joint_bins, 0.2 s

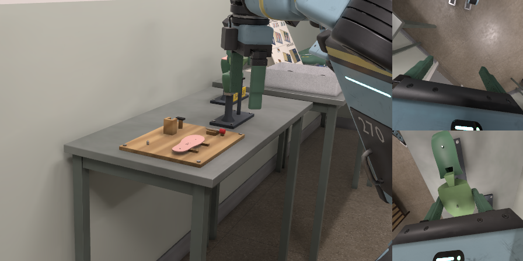R joints 67 115 -54 58 113 -89 78, 186 -819 198, -1 -1 -100, 79 -62 0, 66. L joints 144 21 -86 100 -64 98 -98, 430 46 282, 0 0 -100, 0 100 0, 110. Torso joints 377. Base. Camera 693 882 478, -20 -93 -29, -98 20 5

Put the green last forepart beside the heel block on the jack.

128 128 127 128 128 129 128 130 128 128 128 128 128 128 128 255 128 128 128 128
